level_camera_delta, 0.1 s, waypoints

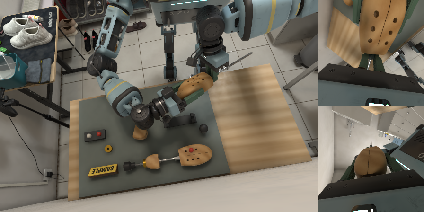R 60 604 293, 86 1 51, -43 52 73, 77. L 129 606 333, 16 95 -27, -48 31 82, 15. Base. Camera 787, -10 93 35, 99 10 0

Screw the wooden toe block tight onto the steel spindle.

R500500500577500546490 L500499500491501495485 B500500500
